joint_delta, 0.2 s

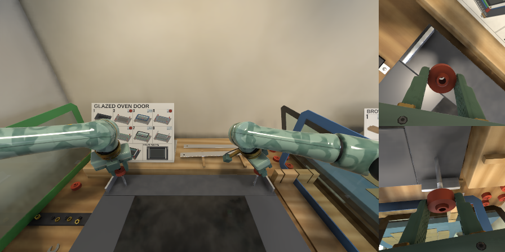R joints 101 37 -95 101 122 -141 13, 534 -273 154, 11 -52 -85, 98 22 0, 37. L joints 116 51 -112 109 108 -91 114, 534 273 148, 22 12 -97, 47 -88 0, 36. Torso joints 256. Base. Head 0 30. Camera 192 0 545, 87 0 -50, 0 -100 0

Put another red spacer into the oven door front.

R474500506496468513490495 L480498497499475517501495 B500500500
